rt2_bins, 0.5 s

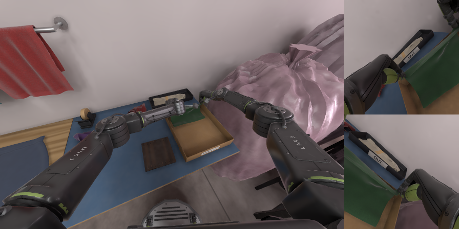R 740 -248 879, 24 8 -97, 87 41 26, 0, tips 8 43 123, 17 46 124, 6 45 62, -10 43 56, -22 42 51. L 659 -42 883, 24 8 -97, -96 -11 -25, 0, tips 8 -45 124, 17 -48 124, 6 -46 63, -10 -43 56, -22 -42 51. Base. Head -3 46. Camera 106 -6 1423, 69 -3 -72, -5 -100 0

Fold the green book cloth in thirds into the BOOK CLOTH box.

0 115 123 106 128 122 122 255 128 128 128 128 128 128 128 128 128 128 128 128 128 128 128 115 123 105 128 122 122 255 128 128 128 128 128 128 128 128 128 128 128 128 128 128 128 128 128 128 128 128
